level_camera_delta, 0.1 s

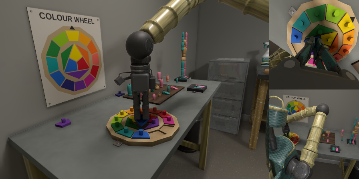R 15 235 511, 0 100 1, 9 -1 100, 8. Base. Camera 297, -1 27 96, 100 4 0

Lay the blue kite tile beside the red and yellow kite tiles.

R500500500500499500492 B500500500
